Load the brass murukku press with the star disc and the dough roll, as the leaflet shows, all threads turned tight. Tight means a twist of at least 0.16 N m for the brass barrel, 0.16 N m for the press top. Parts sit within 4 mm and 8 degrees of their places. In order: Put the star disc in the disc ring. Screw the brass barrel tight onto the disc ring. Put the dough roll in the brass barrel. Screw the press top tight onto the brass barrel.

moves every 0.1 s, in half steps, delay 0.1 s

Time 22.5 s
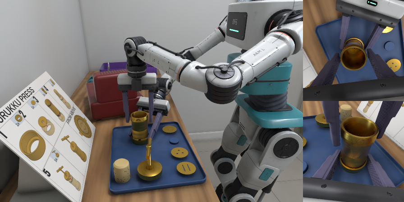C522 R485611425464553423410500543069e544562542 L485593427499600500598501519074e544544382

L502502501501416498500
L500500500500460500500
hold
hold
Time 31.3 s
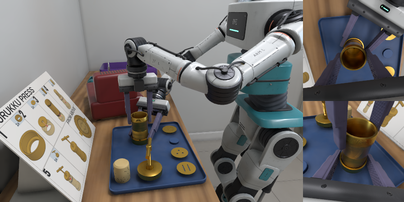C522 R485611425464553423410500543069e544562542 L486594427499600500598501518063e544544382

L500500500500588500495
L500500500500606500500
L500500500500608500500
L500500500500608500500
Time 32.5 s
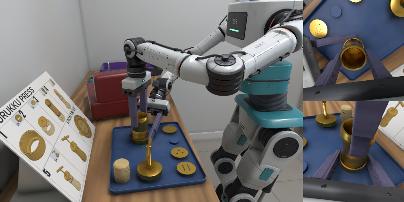C522 R485611425464553423410500543069e545562542 L486594427500600501440500420063e543536379

L501500498497608501500
L501500498499608502500
L498500499499608502500
L498500499499610502500
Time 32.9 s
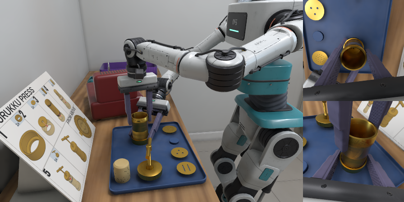C522 R485611425464553423410500543069e544562542 L486594427500600500401500489063e542534378

L498500499499610502500e501488496
L498500499499608502500
L498500499499608502500
L500500500499610502500
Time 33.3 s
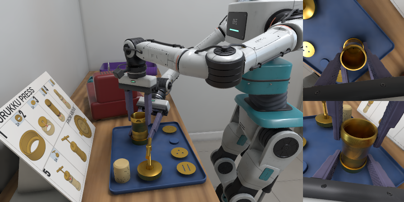C522 R485611425464553423410500543069e544562542 L486594427500600500425500566063e542532378

L498500499499610502500
L498500499500608500500e502488494
L498500499500608500500
L500500500499610502500
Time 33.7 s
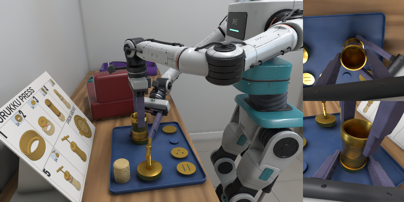C522 R485611425464553423410500543069e544562542 L486594427500600500497500600063e542530377

L500500500499602502511
L500500500500562500500
L498500499500522500500
hold
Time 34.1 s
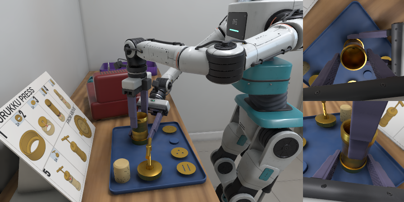C522 R485611425464553423410500543069e544562542 L486594427499600500545500589074e542529377

hold
hold
L502500501500454500500
L502500501500408500500e500500500
L500500500500392500500
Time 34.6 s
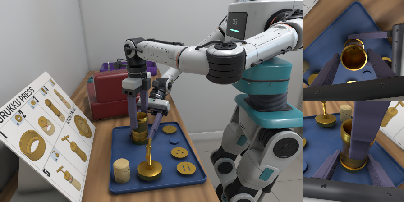C522 R485611425464553423410500543069e544562542 L486594427499600500523501597074e542529377

L498500499500392500500
L500500500502392501500
L502500501502392501500
L502500501500392500500
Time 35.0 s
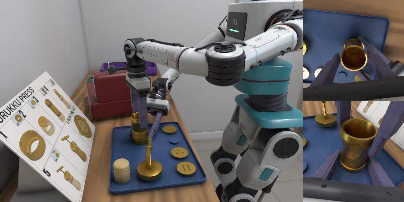C522 R485611425464553423410500543069e544562542 L486594427499600500444500583074e542532377

L500500500500392500500e498500503
L500500500501392498500
L500500500501392498500
L500502500500392500500
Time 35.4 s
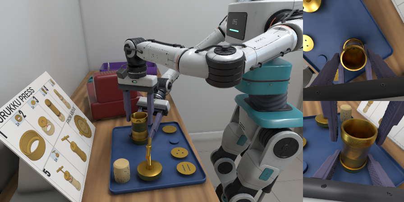C522 R485611425464553423410500543069e544562542 L486594427500600500401500516074e542533378

L500500500500392500500
L500500500500392500500
L500500500500392500500
L502500501500392500500e502506501
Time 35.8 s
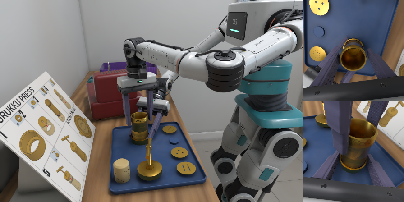C522 R485611425464553423410500543069e544562542 L486594427500600500421500438074e542536379

L500500500500392500500
L500500500500392500500
L500500500502392501500
L500500500502392501500
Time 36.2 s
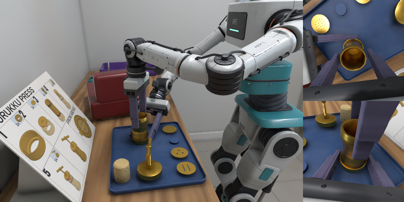C522 R485611425464553423410500543069e545562542 L486594427500600500491500400074e543538379

L500500500501392498500
L500500500500392500500e499508504
L500500500500392500500
L500500500500392500500
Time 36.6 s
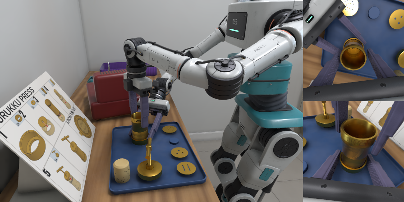C522 R485611425464553423410500543069e544562542 L486594427499600500567501426074e543540380

L500502500500392500500
L500500500502392501500
L500500500502392501500e502510504
L499500502500392500500
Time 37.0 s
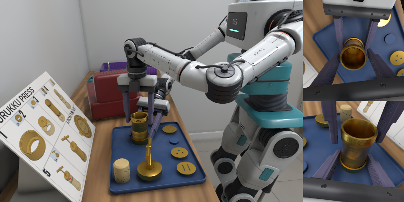C522 R485611425464553423410500543069e544562542 L486594427499600500600501498074e544544382

L500500500500400500500
L500500500500438500500
L500500500500478500500
hold
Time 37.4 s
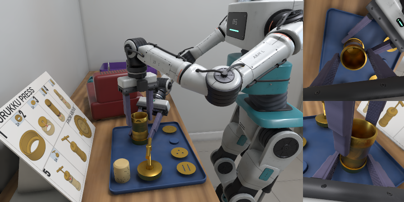C522 R485611425464553423410500543069e544562542 L486594427499600500584501554074e544546383

L500500500500500500486
hold
hold
hold
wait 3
